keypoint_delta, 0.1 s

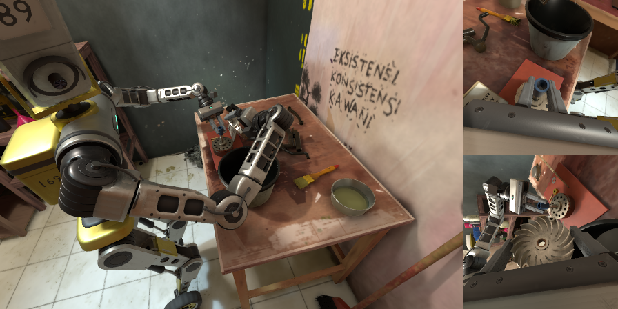R -17 460 624, -59 55 60, 61 78 -12, 106. L -100 561 754, 42 61 -67, -85 1 -53, 24. Base. Camera 1474, -6 69 72, 100 9 0

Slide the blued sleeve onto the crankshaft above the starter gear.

R500500500506507498494491501 L500502500519500513479501488 B500500500
